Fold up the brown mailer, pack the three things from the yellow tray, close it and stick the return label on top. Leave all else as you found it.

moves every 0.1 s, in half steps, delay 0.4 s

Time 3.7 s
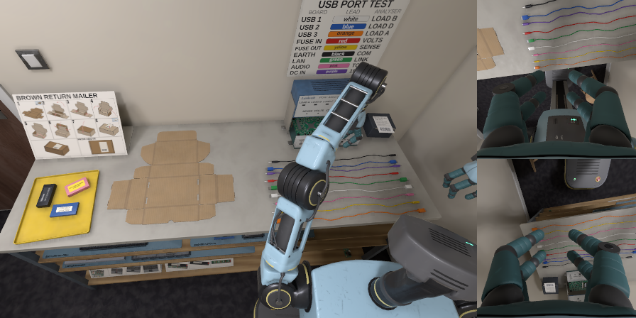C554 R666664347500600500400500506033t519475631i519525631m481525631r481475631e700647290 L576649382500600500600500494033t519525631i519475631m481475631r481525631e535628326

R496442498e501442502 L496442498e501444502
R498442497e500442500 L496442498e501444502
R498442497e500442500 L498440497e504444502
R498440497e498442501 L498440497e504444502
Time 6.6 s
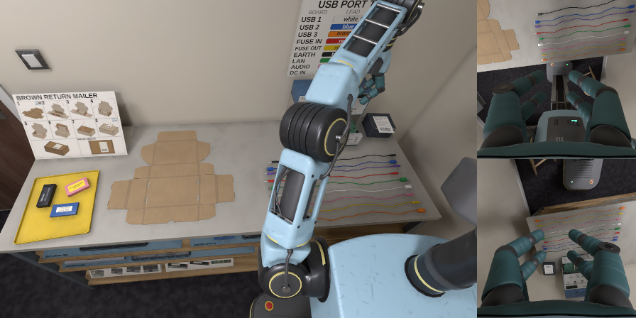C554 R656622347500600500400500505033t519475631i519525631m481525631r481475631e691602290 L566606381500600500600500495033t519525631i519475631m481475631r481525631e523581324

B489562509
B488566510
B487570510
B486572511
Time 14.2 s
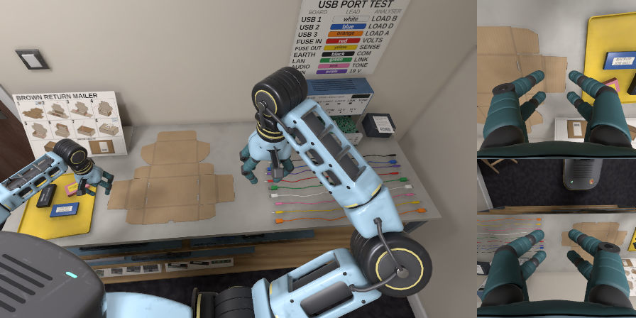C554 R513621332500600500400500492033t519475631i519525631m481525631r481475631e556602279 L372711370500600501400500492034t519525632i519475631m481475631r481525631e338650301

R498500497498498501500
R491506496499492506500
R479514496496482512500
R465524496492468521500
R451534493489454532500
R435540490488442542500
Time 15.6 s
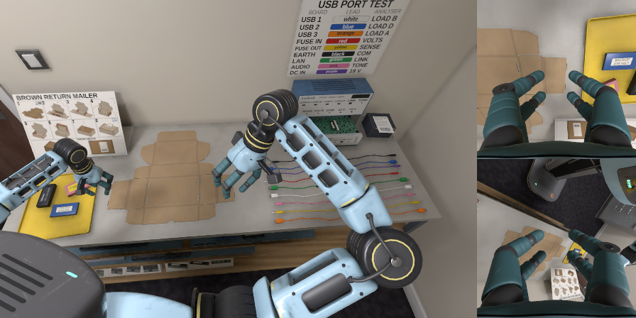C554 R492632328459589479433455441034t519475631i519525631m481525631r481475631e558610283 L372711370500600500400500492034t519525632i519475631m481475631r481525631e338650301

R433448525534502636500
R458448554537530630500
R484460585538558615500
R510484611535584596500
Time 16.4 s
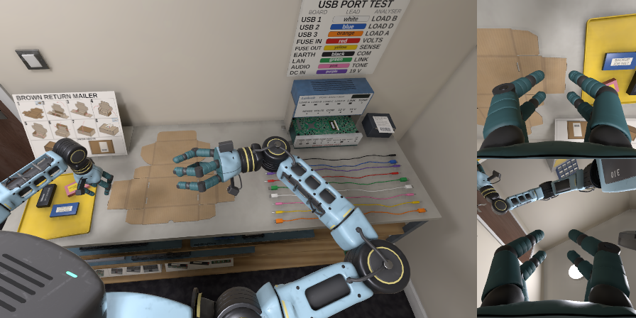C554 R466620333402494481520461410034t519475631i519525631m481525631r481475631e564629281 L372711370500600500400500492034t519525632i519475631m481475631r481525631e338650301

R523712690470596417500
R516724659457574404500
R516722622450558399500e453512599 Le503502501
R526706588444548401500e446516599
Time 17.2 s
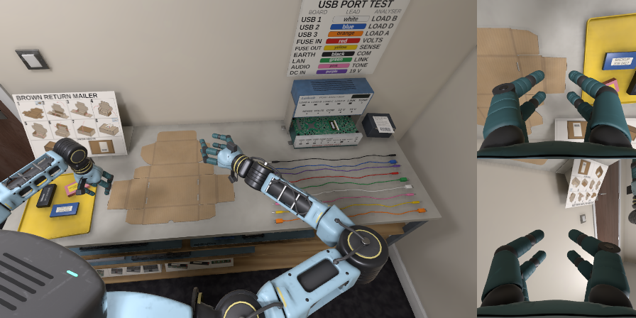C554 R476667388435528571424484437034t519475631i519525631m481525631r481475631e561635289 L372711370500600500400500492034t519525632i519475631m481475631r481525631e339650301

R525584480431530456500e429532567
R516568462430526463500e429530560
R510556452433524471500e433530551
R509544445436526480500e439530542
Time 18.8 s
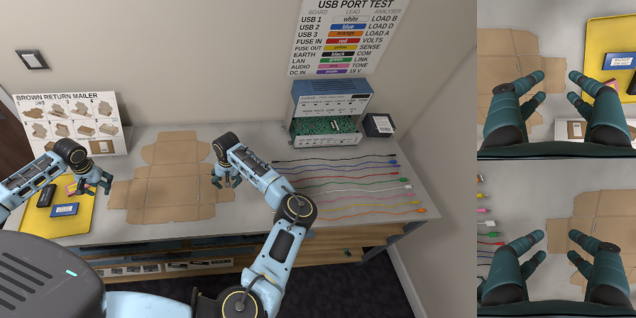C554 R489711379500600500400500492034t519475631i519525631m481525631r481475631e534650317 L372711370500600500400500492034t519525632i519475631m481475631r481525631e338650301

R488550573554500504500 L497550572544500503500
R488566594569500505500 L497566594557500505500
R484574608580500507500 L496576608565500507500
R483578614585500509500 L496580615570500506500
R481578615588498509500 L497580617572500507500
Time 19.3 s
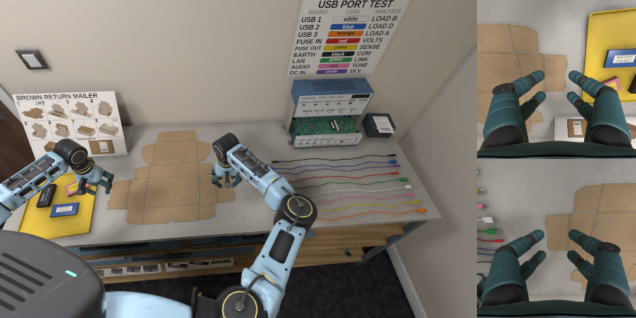C554 R489712382499600506400500492034t519475631i519525631m481525631r481475631e534651316 L372712373500600505400500492034t519525632i519475631m481475631r481525631e339651301

R482578612587498508500 L496580613571500505500
R483576595577496507500 L498578595562500506500
R485574570561496504500 L499574571551500504500
R489568535540496504500 L501564539534500502500
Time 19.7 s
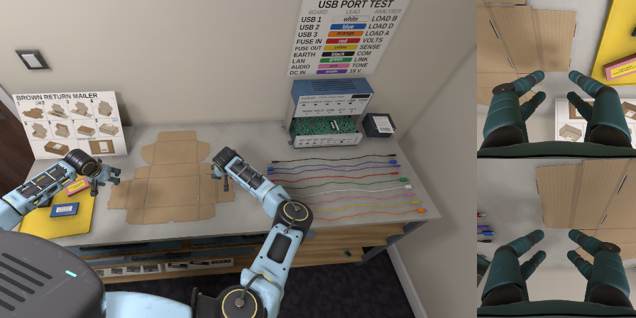C554 R487723400497590543400500493034t519475631i519525631m481525631r481475631e533657315 L371724390497594535400500491034t519525632i519475631m481475631r481525631e342657302

R494558509 L501554513
R498542485 L503538489
R500524474 L503524475
R502510468498502501500 L502512466498500501500
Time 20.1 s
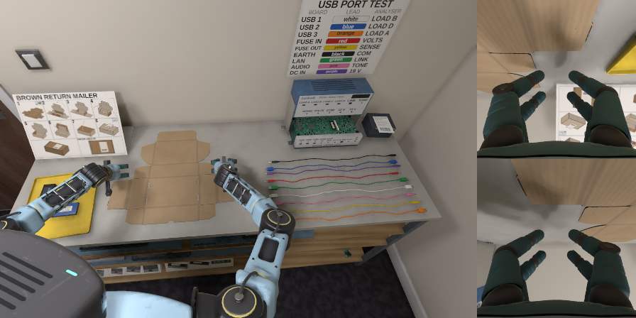C554 R485736419494562578400500492034t519475631i519525631m481525631r481475631e520671314 L371737409494575566400500491034t519525632i519475631m481475631r481525631e355668304

R504502465493500500500 L503504463496500500500e472496489
R504500460487500498500 L503502456493500500500
R504500453485500498500 L505502450490500499500
R504500446480500498500e540478496 L504502441487500498500t501500499
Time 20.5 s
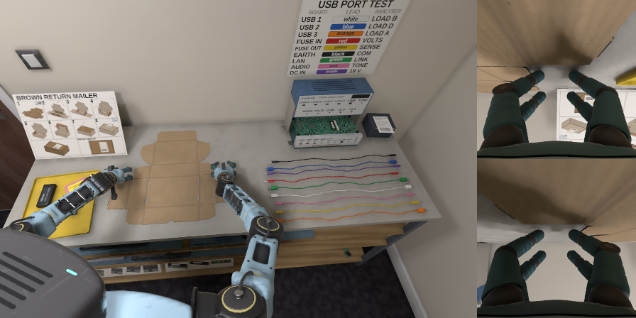C554 R484743418493558581400500491034t519475631i519525631m481525631r481475631e519676311 L371744408494571570400500491034t518525631i519475631m481475631r481525631e355671302

R506500438477500497500e544474494 L506502433485500498500
R508500432476500499500e544474494 L507502428483500499500
R507502428475500497500 L507502423480500498500
R508502425473500498500 L507502420480500498500
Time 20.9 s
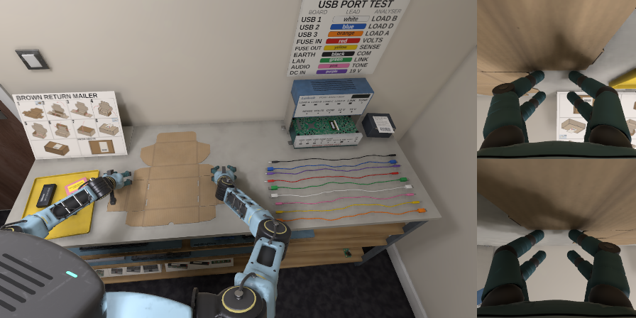C554 R485743411493563578400500491034t519475631i519525631m481525631r481475631e525674310 L372744402494574567400500491033t518525631i519475631m481475631r481525631e349669300

R507502423472498496500 L507504420480500498500
R507502423472498496500 L507504420482500497500
R508502425473498498500 L508504422480502498500t499501501
R507502428473500498500i500501500 L507502423482502497500
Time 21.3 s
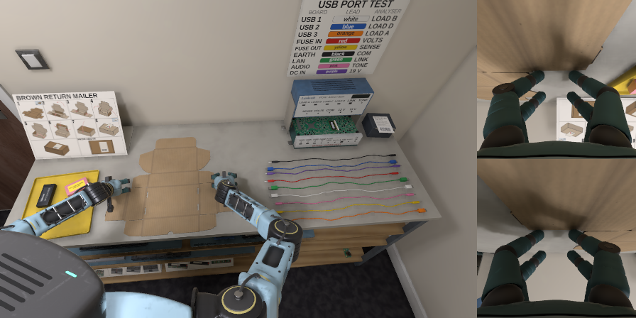C554 R485743402494571571400500492034t519475631i519525631m481525631r481475631e531671309 L373744392494578562400500491033t519525630i519475631m481475631r481525631e343668296

R506502430473500498500 L506504426482500497500
R505502436476500499500 L505504431483500499500i500499500
R506502440477500497500 L506504438485500498500
R505502450482500497500 L506502445486500499500t500499500
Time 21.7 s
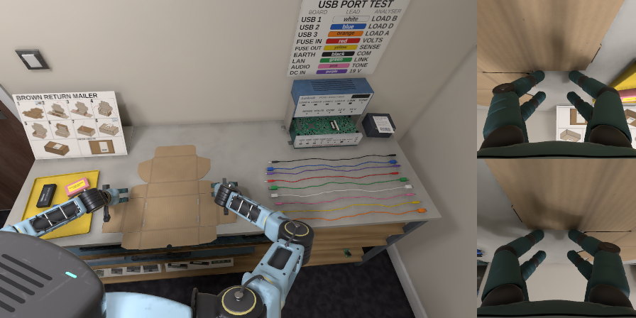C554 R487744389495581558400500491033t519475631i519525631m481525631r481475631e538667306 L374744379495585553400500491033t519525631i519475631m481475631r481525631e336667291

R504502457485500498500 L505502455488500500500
R502502473 L503502470t501499500
R502498485 L501498483t501500500
R501482494 L500484493
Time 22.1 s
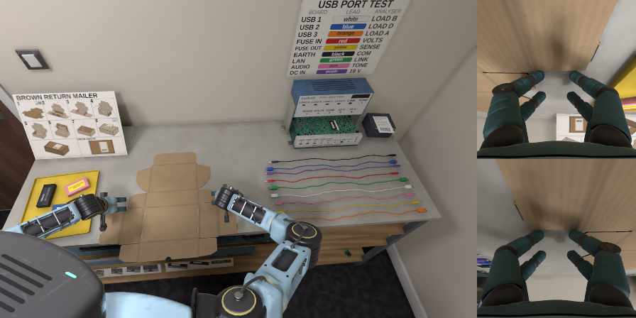C554 R487744380496587548400500491034t518475631i519525631m481525631r481475631e541666304 L375744369496588546400500491034t518526631i519475631m481475631r481525631e333666288

R501462497 L500464496
R502440485 L502440485
R502426466 L502426466
R504428453e534464484 L505426455
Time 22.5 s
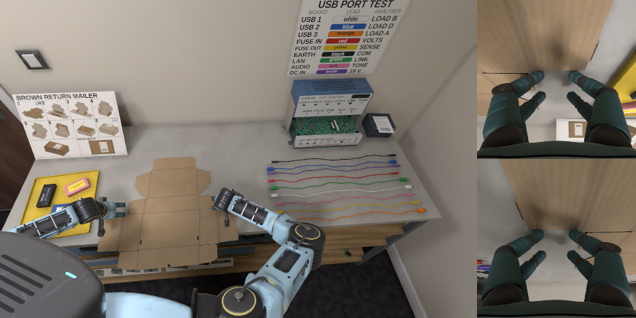C554 R488744374496591542400500491034t518475631i519525631m481525631r481475631e543665303 L375744363496591542400500491034t519525631i519475631m481475631r481525631e331665286

R504438453 L505436455
R503458467 L503458467
hold
hold
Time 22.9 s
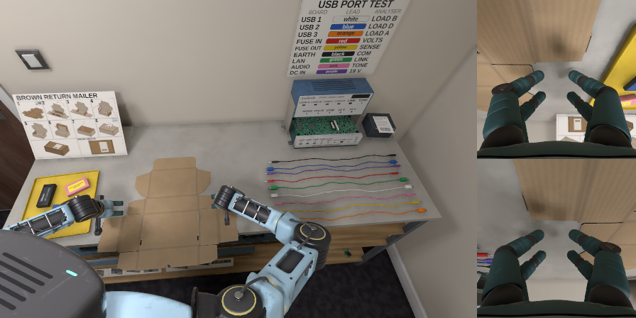C554 R488736372496590542400500491034t519475631i519525631m481525631r481475631e547661301 L375736361496591542400500491034t519525631i519475631m481475631r481525631e327661283

hold
hold
hold
hold
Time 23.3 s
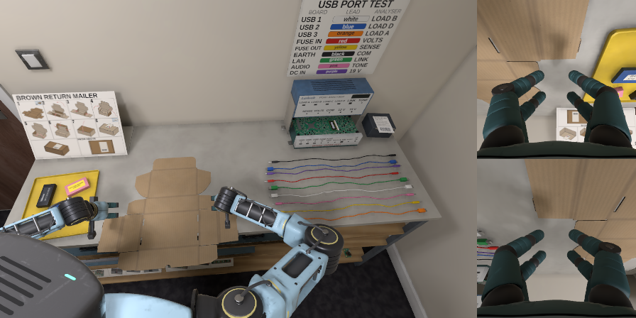C554 R489729367496590542400500491034t519475631i519525631m481525631r481475631e550658300 L376729356496591542400500491034t519525631i519475631m481475631r481525631e325659281

hold
L502498499
hold
hold
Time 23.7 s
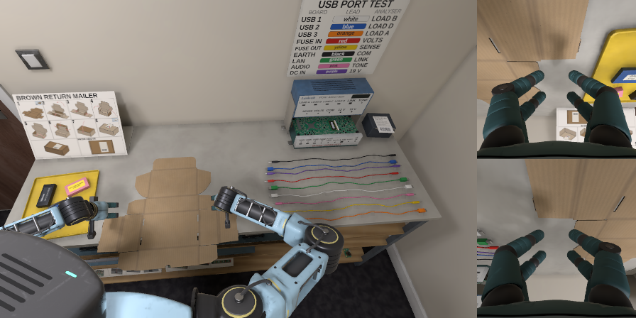C554 R489729367496591542400500491034t519475631i519525631m481525631r481475631e550658300 L376729356496591542400500491034t519525631i519475631m481475631r481525631e325659281

hold
R492498521497508518500t500494500i500505500m500506500r500494500 L525502483506500499500
R487498548494518539500t500482500i500517500m500518500r500482500 L552506466512500500500
R479500576491528562500i500517500 L588514444522500501500e519530507
R475498593491536573500 L616516429528500504500
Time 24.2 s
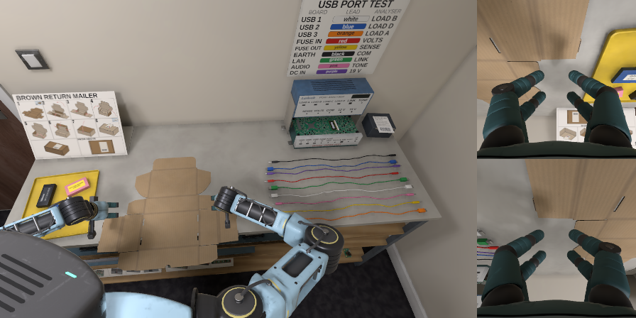C554 R489729367496591542400500491034t519475631i519525631m481525631r481475631e550658300 L376729356496591542400500491034t519525631i519475631m481475631r481525631e325659281

R474498603491540581500 L638520415534500502500
R473496606491542585500 L651520410537500503500
R474496607491542585500 L653520406539500502500
R473500606493542584500 L652520407539500502500
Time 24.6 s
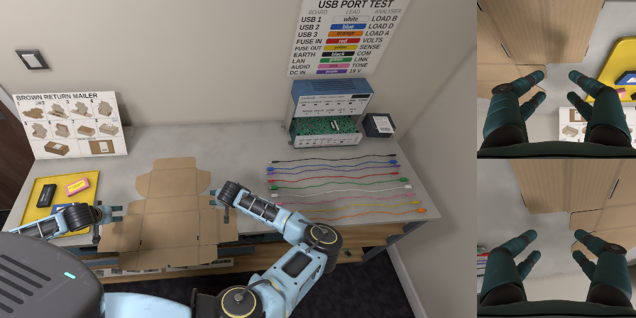C554 R486729374482590540402480501063t519459631i519539631m481539631r481461631e548659301 L384730351496588548400500491034t519525631i519475631m481475631r481525631e327663282

R472512599495538576500 L640522414536500501500e615592511
R471530586496532566500 L621526426532500502500e611578505
R472546562499522545500 L582534447522500501500e584554500
R475552536 L548542468
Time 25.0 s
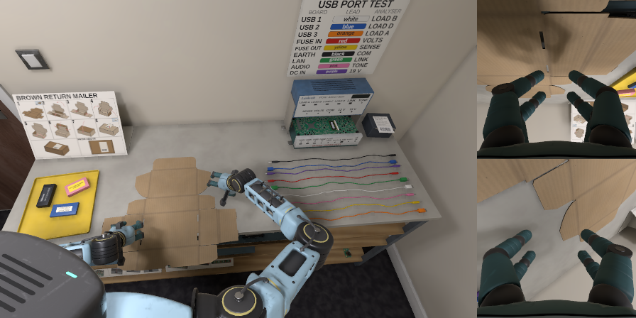C554 R481729391452577542423440523069t519457631i519543631m481543631r481457631e542665304 L407734337494577564400499491034t519525631i519475631m481475631r481525631e340677285

R481542514 L518548484
R488524503502504503500 L505546492
R494510499 L500534496
R496502498 L498518497500500500500
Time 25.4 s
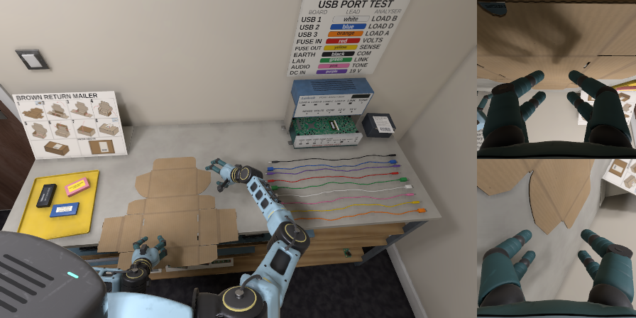C554 R477732404437561548450421535070t519457631i519543631m481543631r481457631e531673307 L424737327493566575400500490034t519525631i519475631m481475631r481525631e353687285

R483498499506500506500
R467496499511500514500 L499502498
R451496500517500520500
R444496501519500523500
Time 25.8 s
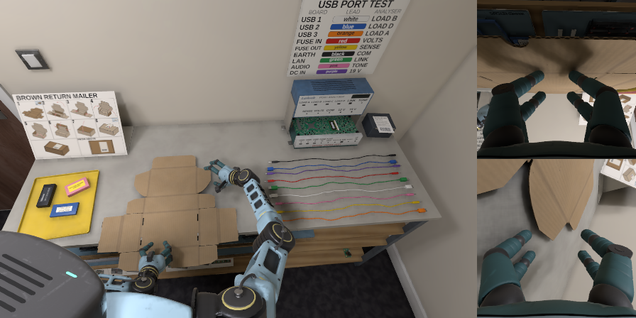C554 R474737406435557550455418535070t519457631i519543631m481543631r481457631e524677308 L427744326493565576400500490034t519525631i519475631m481475631r481525631e357690284

R445498499519500523500
R451498500516500523500 L499496498
R466498498 L499482498
R480498498507502507500 L499466503
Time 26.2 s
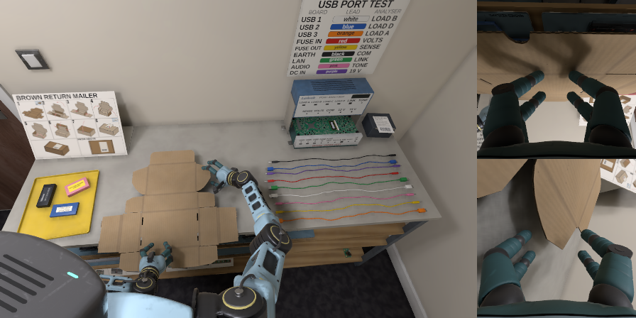C554 R469737407431550553461413530070t519457631i519543631m481543631r481457631e519680307 L427745325493565576400500490034t519525631i519475631m481475631r481525631e357690284

L497460525
L494464551
L492476578
L491490588e498476532
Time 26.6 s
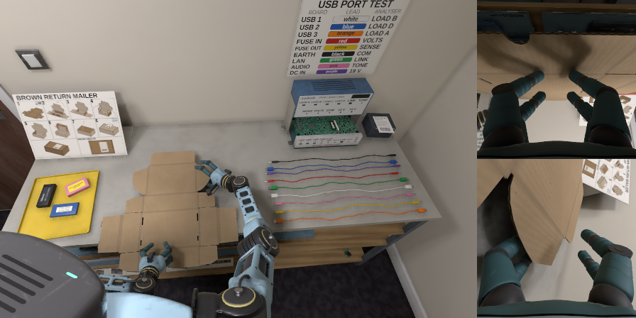C554 R462736407427537557471407523070t519457631i519543631m481543631r481457631e512683307 L427744325493565576400500490034t519525631i519475631m481475631r481525631e357689284

L491506576e502480527
L493520554
L496530528
R499492494501498502500 L497532514
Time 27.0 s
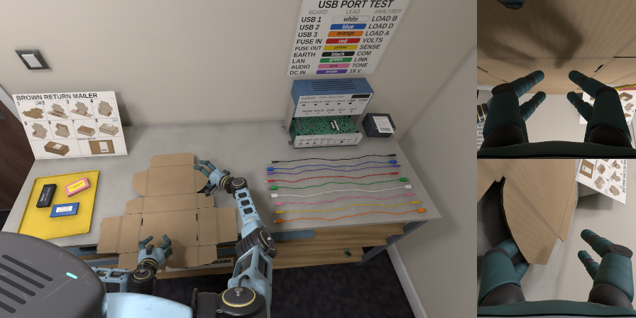C554 R462736407427536558471407522070t519457631i519543631m481543631r481457631e512683307 L426739332493565576400500490034t519525631i519475631m481475631r481525631e356687286

R500470488506490510500 L498524504
R498444482513482520500
R500420477519472531500t500501499
R502404473522464536500 Li500500501
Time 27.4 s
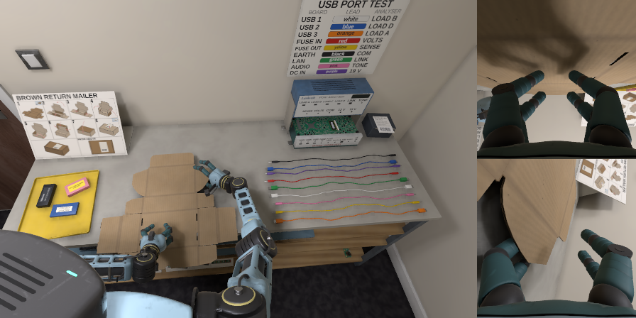C554 R462737407427536558471407522070t519457631i519543631m481543631r481457631e512683307 L425742343492565576400500490034t519525631i519475631m481475631r481525631e357686289

R505396466520458537500 Li500500501
R507392458516454534500t500502500
R507396446510456524500t500503501e540484501
R507404435505460516500
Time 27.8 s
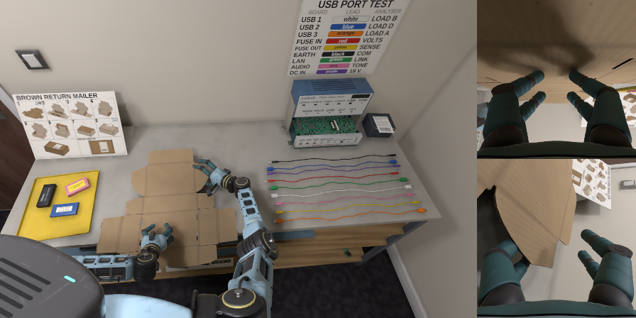C554 R461728404418524552480403513071t518456631i519543631m481543631r481457631e514683307 L425743343492564576401500490034t518525631i519475630m481475631r481525631e357686289

R505416420501464506500t500504501
R505428408499466503500t500505500 Li500500501m500501500r500499500
R504446396498466501500 Lt501496500i500505500m500507499r500493499
R506462391498466501500t501504500e569502448 Lt501493499i500510498m500512497r500488497
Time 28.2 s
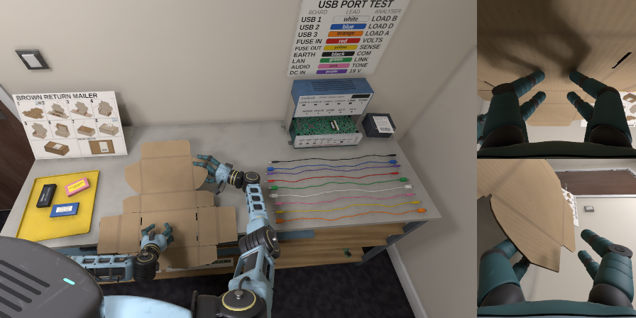C554 R462711397406506533495400501072t518455631i519543631m481543631r481457631e518681307 L426742342493564576401501490034t518526631i519476630m481475631r481525631e357685289

R505482386498466501500e558502450 Lt501491498i500513497m500513496r500487496
R504498385498468501500e552500451 Li500511498m500507498r500493498
R504514385498472501500 Lt501494499i500507499m500499500r500501500
R506526384498478501500 Lt500499501i500504500m500495502r500505502
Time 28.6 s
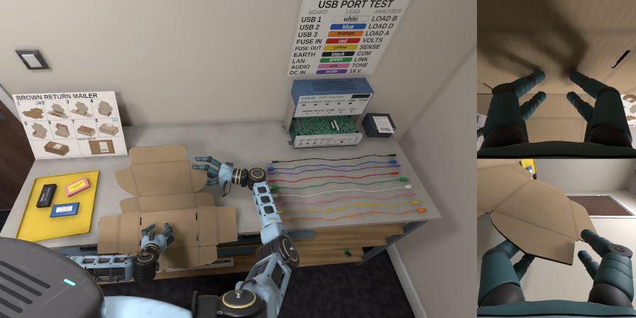C554 R463700382401504516496400500069t518457631i519543631m481543631r481457631e531682299 L426742342493564576401501490034t518526631i519476630m481478631r481522631e357686290

R505538386 Lt500502501i500501501m500493502r500507502
R507550393500492500500t500499500 Li500500501m500494502r500506502
R507554409 Lt501503501i500500501m500495501r500505501
R504552427t500498500 Lt501504501i500499501
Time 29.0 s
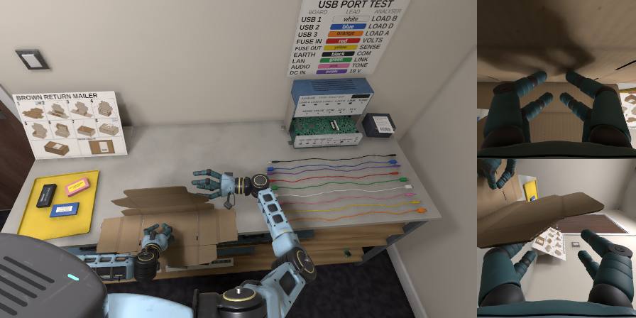C554 R464700364400504501496400500067t519459631i519543631m481543631r481457631e539682290 L426743343493565576400501490025t518520629i519479629m481486628r481514628e357686289

R501536452 Lm500497500r500503500
R500518477t499498500
R501496506e504494510 Li500498501
R507478531
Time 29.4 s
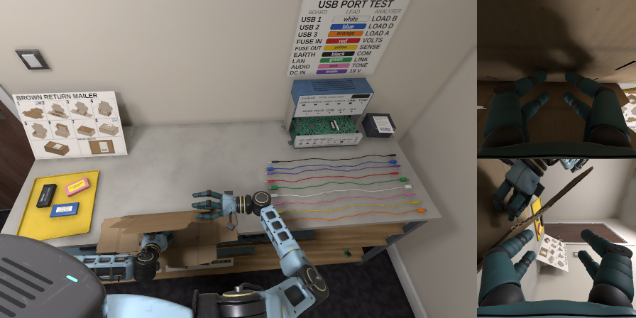C554 R466707347400504496496400500067t519459631i519543631m481543631r481457631e543684279 L426743343493564576400501490025t518520630i519478630m481479630r481521630e357686289

R510464548 Lt500505501
R515458559t500499500
R527460563 Lm500499500r500501500
R541464566500502500500t500499500
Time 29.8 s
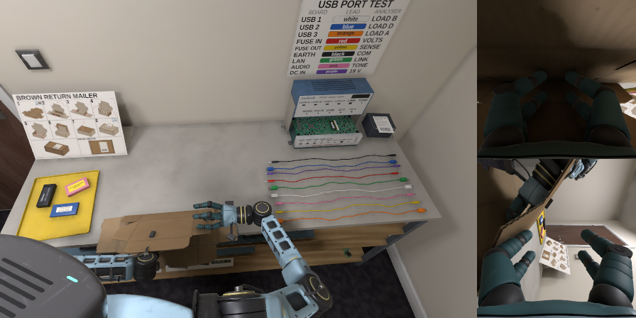C554 R466710343400504496496400499069t518458631i519543631m481543631r481457631e544684277 L426743343493564576400501491025t518520630i519478630m481477630r481523630e357686289

R555468567500504500500
R561472566500506500500
R559478558t501499500
R550484547500504500500
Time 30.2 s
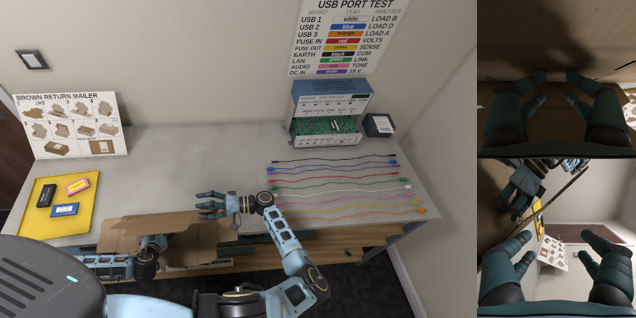C554 R470704353400504495496400500069t518457631i519543631m481543631r481457631e542682285 L426743343494564576400501490027t518521630i519478630m481477630r481523630e357686289

R532490530
Rt500501500
R503496505
hold
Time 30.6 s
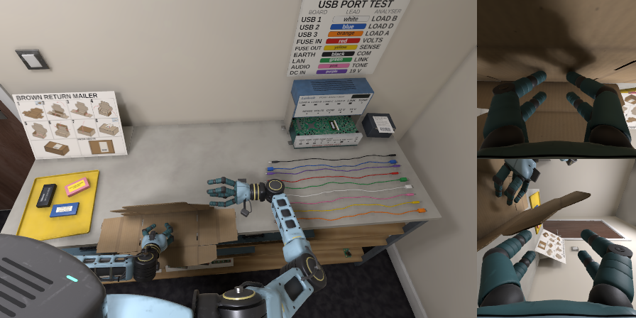C554 R478700362400504498496400500070t518457631i519543631m481543631r481457631e541680290 L426743343493564576400501490027t518521630i519478630m481476630r481524630e357686289

hold
hold
hold
hold
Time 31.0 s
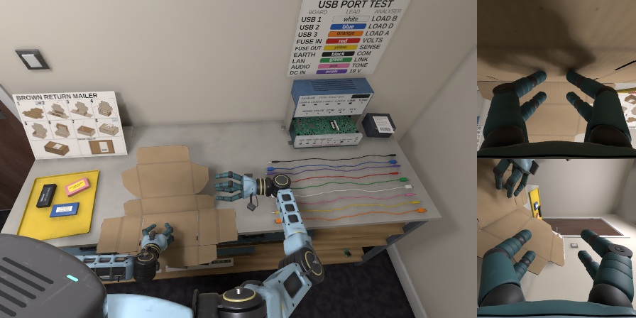C554 R483699366400504498496400500070t519457631i519543631m481543631r481457631e540679293 L426743343493564576400501490027t518521630i519478630m481476630r481524630e357686289

R496500500
R497502502
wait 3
R494512487520486487500 L489494505477500500500
R490524476542472477500e500484519 L484478512452498499500
R486538462567456464500e501478525 L479476523426500494500
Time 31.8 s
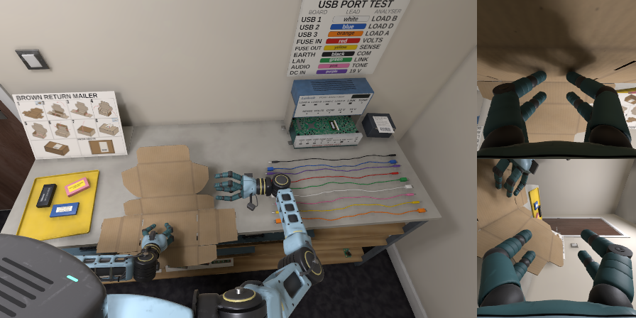C554 R483699366400504499496400500069t519457631i519543631m481543631r481457631e540679293 L426743343493564576400501490027t518521630i519478630m481476630r481524630e357686289

R484546451579446456500e505476520 L477482528410500492500i500499501m500499501r500501501
R484548444587440454500e512476512 L478492530399500489500
R485550441589438450500 L481498530398500487500
R485552441591438449500 L487508524417500487500
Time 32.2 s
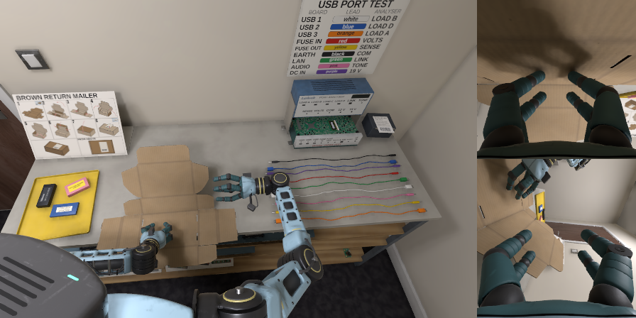C554 R482701364401511491490401487069t519457631i519543631m481543631r481457631e540678294 L424742344493575566401500489031t518524630i519476631m481476630r481524630e356684290

R483552442591438449500 L493520516439500488500
R482552441589436450500 L497532507
R480552437589438450500 L497536499
R473556430590442447500 L496528498
